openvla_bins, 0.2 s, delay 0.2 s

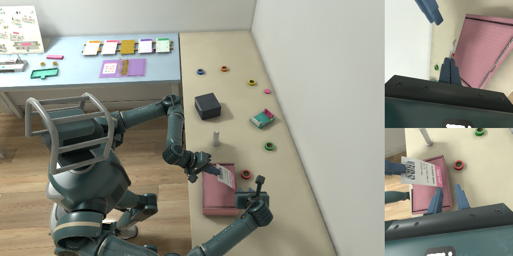R 203 241 1006, -1 -9 100, 100 0 1, 28. L 96 175 1046, 79 39 46, -61 50 62, 0. Base. Camera 1090, 0 -64 -77

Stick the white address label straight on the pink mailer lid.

108 135 139 129 130 128 65 120 138 139 128 128 128 0 128 128 128
